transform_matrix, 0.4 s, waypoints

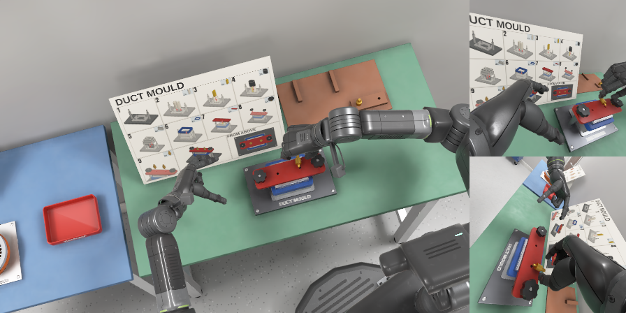R 460 -41 140, 6 -3 -100, 56 83 1, 20, tips 14 22 124, 15 71 126, 7 43 74, -10 40 66, -21 39 59. L 531 164 141, -26 -70 -67, -94 34 0, 96, tips 15 11 123, 24 -102 125, 6 -105 125, -10 -40 66, -21 -39 59. Base. Camera 27 275 1641, 33 -12 -94, -56 -82 -10
right matrix: -0.828 0.558 0.059 0.460 0.557 0.830 -0.030 -0.041 -0.066 0.008 -0.998 0.140; gripper: 0.020; thumb: 0.014 0.022 0.124; index: 0.015 0.071 0.126; middle: 0.007 0.043 0.074; ring: -0.010 0.040 0.066; little: -0.021 0.039 0.059
left matrix: -0.229 -0.939 -0.256 0.531 -0.631 0.343 -0.696 0.164 0.741 0.002 -0.671 0.141; gripper: 0.096; thumb: 0.015 0.011 0.123; index: 0.024 -0.102 0.125; middle: 0.006 -0.105 0.125; ring: -0.010 -0.040 0.066; little: -0.021 -0.039 0.059
base: 0.000 0.000 0.000

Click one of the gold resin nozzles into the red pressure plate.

right matrix: -0.756 0.526 -0.389 0.474 0.455 0.850 0.265 -0.050 0.470 0.023 -0.882 0.137; gripper: 0.019; thumb: 0.015 0.023 0.124; middle: 0.007 0.043 0.073; ring: -0.010 0.040 0.065
left matrix: -0.229 -0.939 -0.256 0.531 -0.633 0.343 -0.694 0.164 0.740 0.003 -0.673 0.141; thumb: 0.015 0.010 0.124; index: 0.023 -0.104 0.125; little: -0.021 -0.039 0.060
